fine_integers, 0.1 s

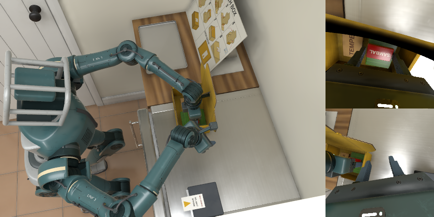R 584 -160 156, 53 21 -82, 36 -93 0, 50. L 570 -12 42, 7 0 -100, -4 -100 0, 76. Base. Camera 373 -557 1262, 5 44 -89, 98 -18 -3
58388,-16036,15584,-28413,-5347,-8920,4958,57001,-1151,4195,-31359,613,-1148,7632,0,0,0

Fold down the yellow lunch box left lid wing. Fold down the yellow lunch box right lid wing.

58388,-16035,15577,-28412,-5347,-8918,4958,56999,-1151,4487,-31363,612,-1144,8432,1,0,1
